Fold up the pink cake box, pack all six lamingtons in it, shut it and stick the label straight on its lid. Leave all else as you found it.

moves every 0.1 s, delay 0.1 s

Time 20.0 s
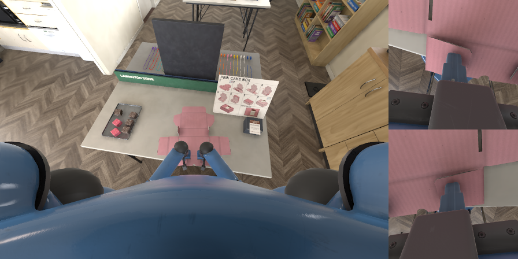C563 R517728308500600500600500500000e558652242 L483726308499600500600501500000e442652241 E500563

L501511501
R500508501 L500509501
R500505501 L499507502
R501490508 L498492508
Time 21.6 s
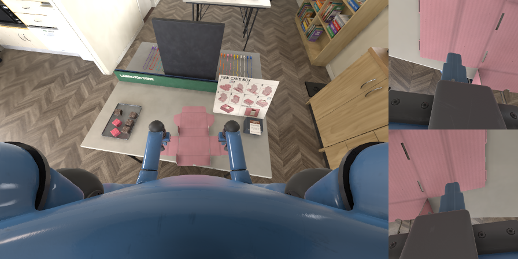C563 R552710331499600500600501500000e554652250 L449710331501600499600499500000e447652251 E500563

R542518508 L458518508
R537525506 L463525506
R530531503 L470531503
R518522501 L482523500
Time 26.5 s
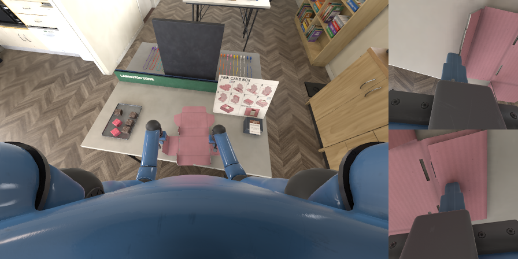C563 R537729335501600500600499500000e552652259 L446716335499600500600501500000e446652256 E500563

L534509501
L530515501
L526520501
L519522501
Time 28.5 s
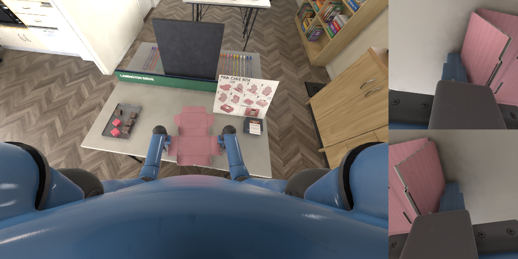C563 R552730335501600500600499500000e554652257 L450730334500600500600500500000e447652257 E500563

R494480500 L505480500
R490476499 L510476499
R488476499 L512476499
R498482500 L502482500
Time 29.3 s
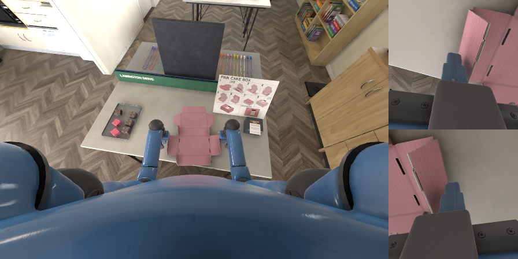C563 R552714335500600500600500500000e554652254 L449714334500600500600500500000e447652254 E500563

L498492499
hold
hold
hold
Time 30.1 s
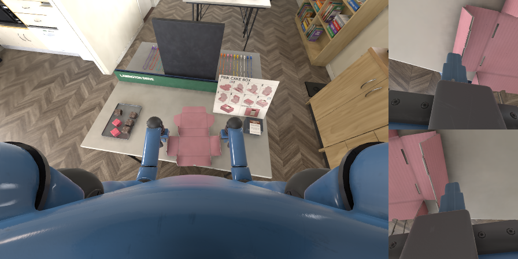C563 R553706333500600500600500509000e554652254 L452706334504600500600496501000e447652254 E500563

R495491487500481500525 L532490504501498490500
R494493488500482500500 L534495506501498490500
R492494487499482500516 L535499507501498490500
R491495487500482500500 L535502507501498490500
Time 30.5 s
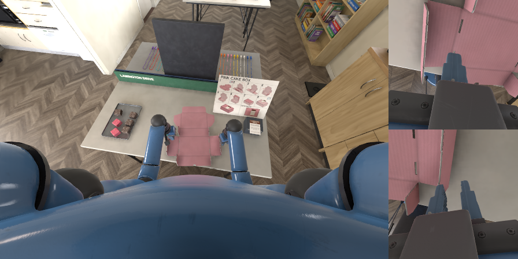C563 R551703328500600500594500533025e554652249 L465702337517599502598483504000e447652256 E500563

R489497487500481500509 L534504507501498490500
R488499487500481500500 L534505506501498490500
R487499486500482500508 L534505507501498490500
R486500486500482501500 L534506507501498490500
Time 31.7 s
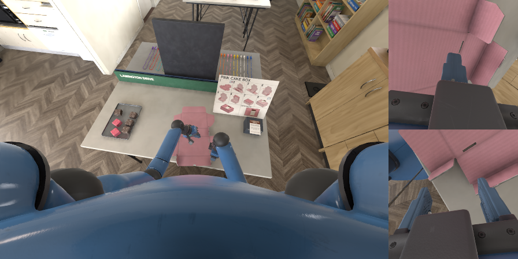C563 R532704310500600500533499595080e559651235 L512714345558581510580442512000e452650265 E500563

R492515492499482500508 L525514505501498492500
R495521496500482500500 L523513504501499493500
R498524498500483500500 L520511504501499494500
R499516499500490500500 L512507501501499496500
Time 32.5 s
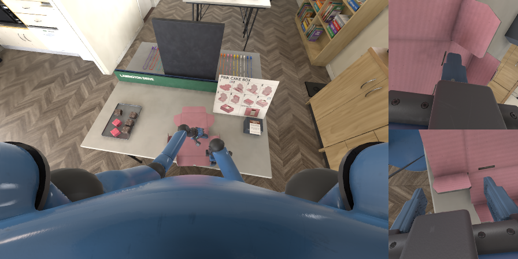C563 R529715306500600500499500600090e560651233 L525721348568572513571431513000e457648272 E500563

hold
R500511502500499500500 L505512501
R501520504 L509522502
R502515505 L508522501
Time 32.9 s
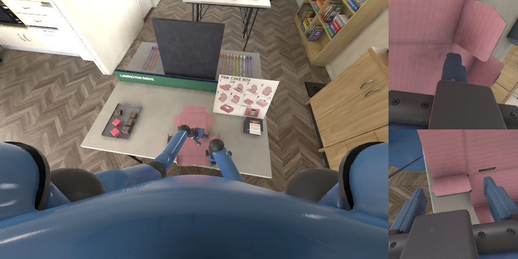C563 R529718307500600500499500600090e560651234 L526725348568572513571431513000e457648273 E500563

R503506505 L504516500
R502501506 L500509500
R501497508
R500490513
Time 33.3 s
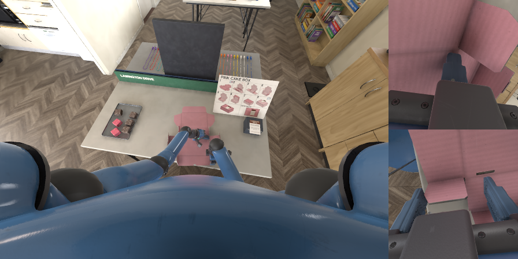C563 R530721310500600500499500600090e559651236 L528729349569571513570430513000e460646279 E500563

R500485519500500500497
R500484522
R500486524
R500490521
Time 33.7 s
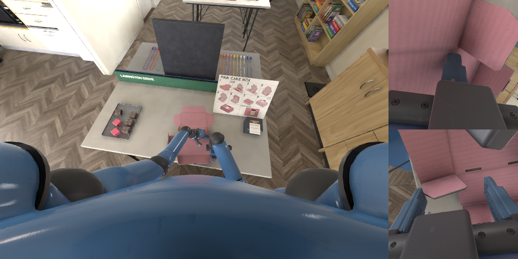C563 R530714316500600498499502600088e557652242 L528729350569571514570430512000e460646280 E500563

R500494517502500500460
R500498517502500500460
R500502519502501500470
R500507523
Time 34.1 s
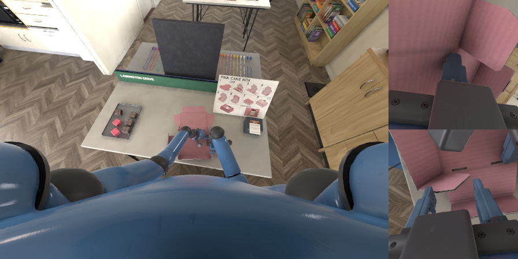C563 R530711323500600499499501600052e555652247 L528729350569571514570430512000e460646280 E500563

R500511524501500500500
R500511516
R501506507
R501492501
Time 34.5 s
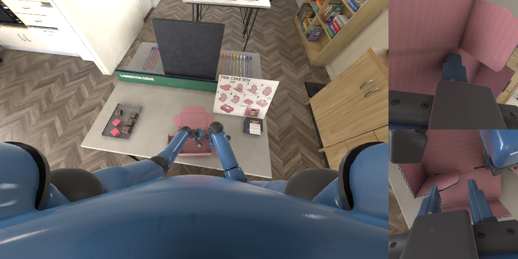C563 R530713330500600500499500600044e553652254 L528729349569571514570430513000e460646279 E500563

R501480500 L498505497
R500483501 L488492497499501506500
R497493501500500501509 L475478498499502511500
R481496501500500505500 L468468502500502513500
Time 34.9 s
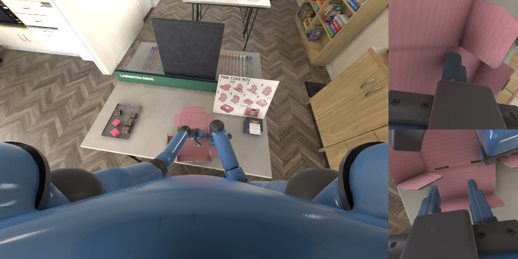C563 R529707330500600500499500600044e552652253 L524726348565575512574434512000e458647276 E500563

R464494502500500509519 L464468502500502513500
R456497502500500511500 L461472503500502513500
R456504503500500511528 L459476505500502513500
R457510502500500511500 L458477506500502513500
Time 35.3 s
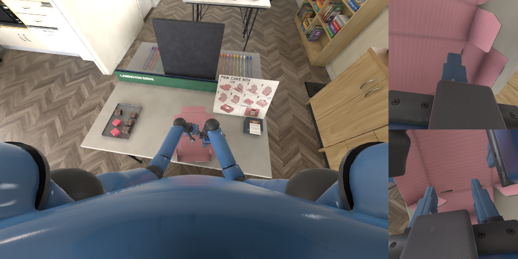C563 R514706331487599500499500600061e551652256 L508713350550586511585449509000e454649269 E500563

R458514502500500511513 L457478508500501513500
R460518501500500511500 L457481513500502513500
R462521500500500512508 L459485520500502514500
R465524500500500512500 L463491529500502514500
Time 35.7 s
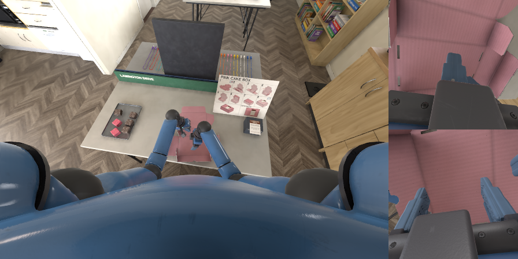C563 R496713332471596500499500600088e548651260 L490704355533594510594466506000e452649270 E500563

R470525500500500510500 L467496535500502514500
R482517500500500506500 L470501538501502514500
L473507536501502514500
R500501499500500501500 L481519525500502513500
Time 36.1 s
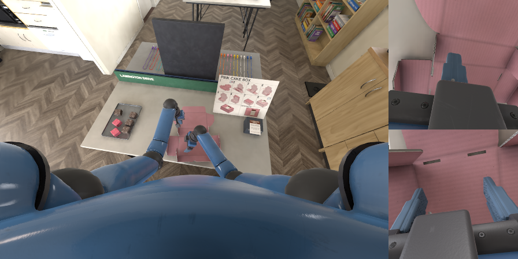C563 R486721331460592499499500600089e546650263 L476704370513599510599486503000e453645283 E500563

L490528513500502512500
L497520505501501508500
L500506501
L500500500
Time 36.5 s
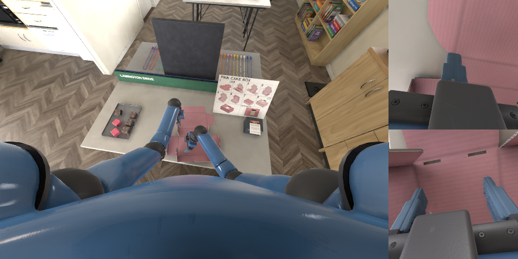C563 R485721331459591499499500600089e546651263 L472712375500600510600500501000e456640293 E500563

hold
hold
hold
R496512501 L499511499
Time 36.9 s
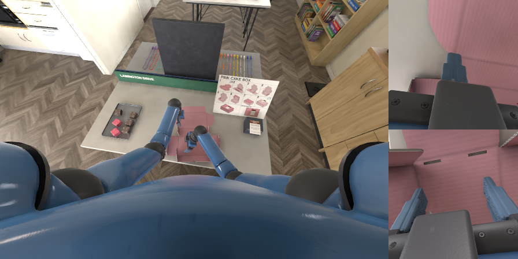C563 R486721331459591499499500600089e546651263 L472713376500599510600500501000e456640293 E500563

R493523501 L498520498
R494522501 L498518497
R498516501 L499511496
R500510500 L500504493
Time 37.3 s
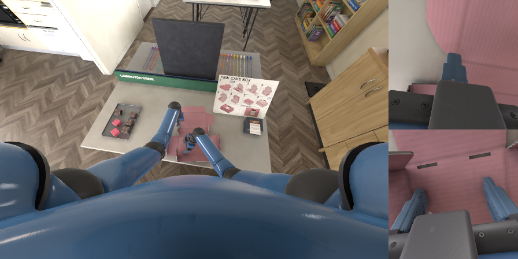C563 R483728332459591499499500600089e544650266 L471719375500599510600500501000e456639293 E500563

L500499491
L500492489502500500500
L500487485503500500500
L500486479503500500500
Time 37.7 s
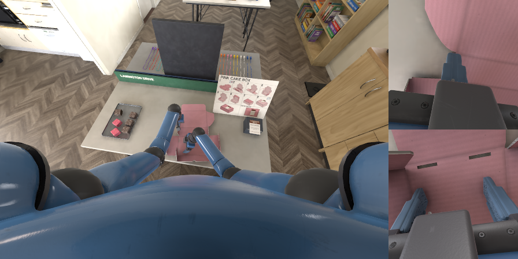C563 R483729333459591500499500600089e543650267 L471717372500599513600500501000e455642289 E500563

L500488475502500500500
L500493473502500500500
L499497473502500500500
L499501472501500500500
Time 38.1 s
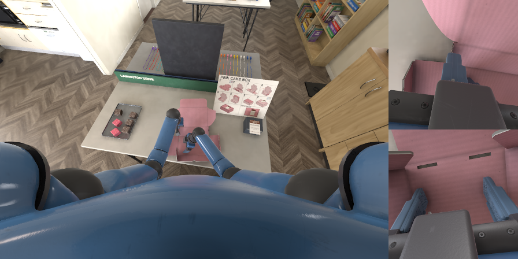C563 R483729333459591500499500600089e543650267 L471711363500598520600500501000e453648275 E500563

L500506472502500500500
L500510473502500500500
L500513476502500500500
L499514485
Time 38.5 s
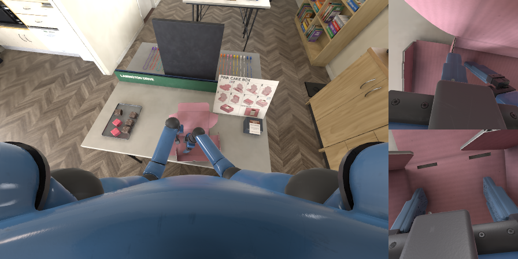C563 R483729333459591500499500600089e543650268 L472710351500597525600500501000e450651261 E500563

L499514494
L499512500
R503507499500500498500
R515495497500500493500
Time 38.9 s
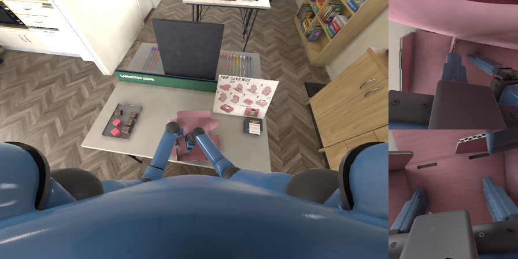C562 R483729334459591500499500600089e543649269 L472712347500597526600500501000e449652257 E500563

R531480494500499488500
R537469493501500486500 L499508502
R540471486500500485497
R541475480500500485500
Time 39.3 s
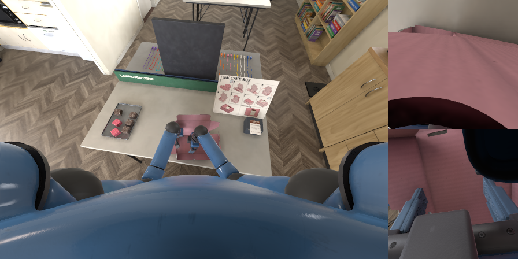C563 R496719329476597500499500600089e547651260 L472713346500597525600500501000e449652255 E500563

R542478478500500485500
R544482480500500487500
R546486484500500489500
R545493492500500493500
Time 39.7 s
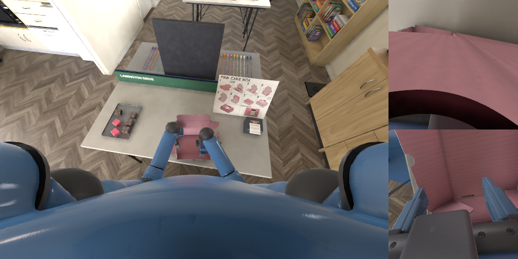C563 R515711320495600500498500600086e553652250 L472714347500597526600500501000e449652256 E500563

R540499500
R525504507
R508506512499500499487
R500503515
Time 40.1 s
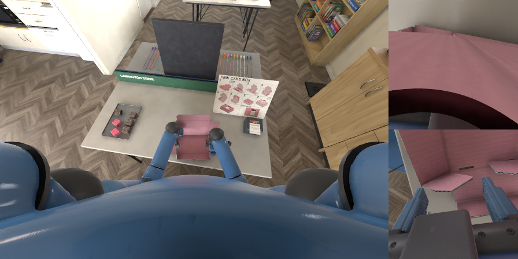C563 R528711321499600500498500600086e555652245 L471714347500597526600500501000e449652256 E500563

R499500516500500499481
R500501518
R500504520
R500510521
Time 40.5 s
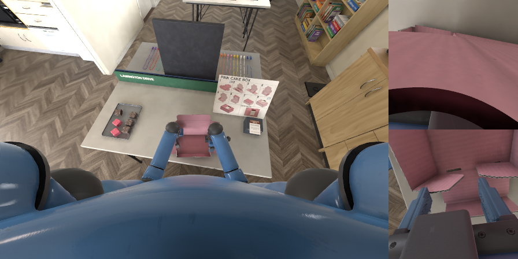C563 R528711329500600499498501600068e553652252 L472714347500597526600500501000e449652256 E500563

R500513520
R501515512
R501514504
R501512498
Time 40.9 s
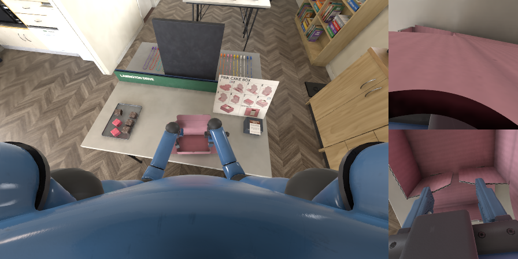C563 R528713336500600499498501600066e551651259 L472714347500597526600500501000e449652255 E500563

hold
hold
L496487493499500500520
L492472485497500499540
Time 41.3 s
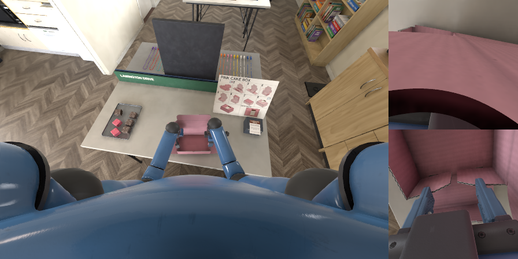C563 R528713337500600500498500600066e551651261 L472714347500597526600500501000e449652256 E500563

L490473485492500497540
L488483487487500495540
L486492490486501493540
L483498492487501491540
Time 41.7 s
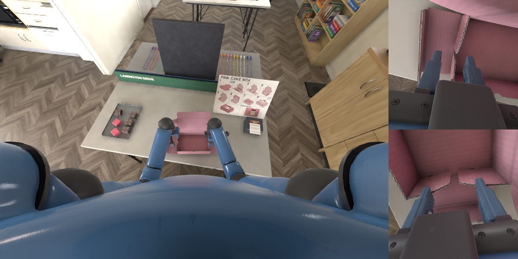C563 R528713337500600500498500600066e551651260 L467703340506599512600494501044e448652254 E500563

L475506495491501489540
L470514497495501487529
L472524498498500487500
L479533500499500487500
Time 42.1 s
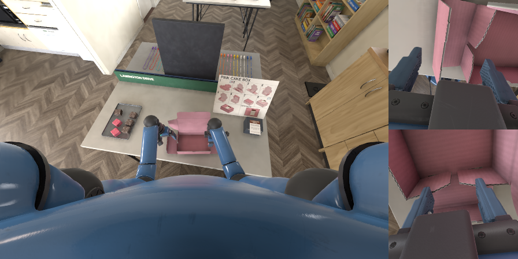C563 R528713336500600500498500600066e551651260 L455707337524597501597476501094e446652257 E500563

L490538501500500488500
L498537501501500490500
L501523500500500494500
L501507500
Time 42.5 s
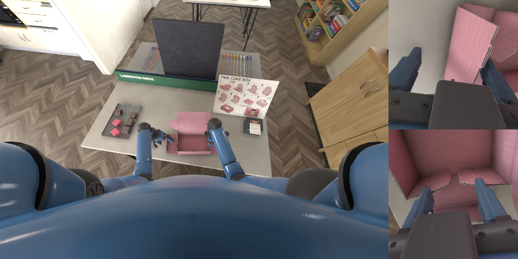C563 R528713336500600500498500600066e551651260 L451723337541591500591459501094e444651261 E500563

hold
hold
L514502501
L527503501
